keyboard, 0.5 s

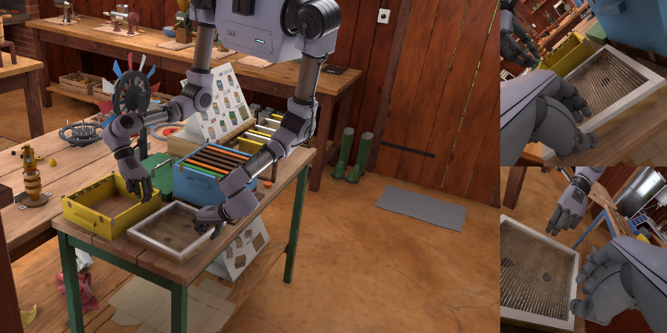R -290 812 1312, 8 99 -8, 68 -11 -72, 23, tips 15 28 124, 22 66 125, 5 66 125, -11 40 66, -27 37 59. L -68 895 1247, -13 99 8, 84 15 -52, 23, tips 15 -28 124, 22 -66 125, 5 -66 125, -11 -40 66, -27 -38 59. Base. Camera 962, 4 46 89, 100 -8 0

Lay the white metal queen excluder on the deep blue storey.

R> d53 f72 w32 k1 q13 l1
